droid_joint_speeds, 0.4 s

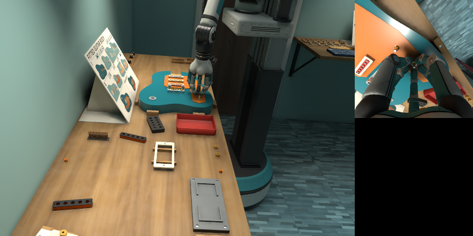R joints -55 48 103 0 28 -24, 357 426 62, 0 0 -100, 19 98 0, 19, tips 0 -18 147, 17 -6 147, 10 15 147, -10 14 147, -17 -6 147. Torso joints 830. Base. Camera 600 1634 600, -11 -87 -49, -99 9 7

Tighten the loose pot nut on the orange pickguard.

[0.00, 0.00, 0.00, -0.02, 0.00, -1.91, 0.88, 0.000, 0.000, 0.000, 0.000, 0.000, 0.000, 0.000, 0.000, 0.000, 0.000, 0.000, 0.000, 0.000, 0.000, 0.000, 0.000, 0.000, 0.000, 0.000]
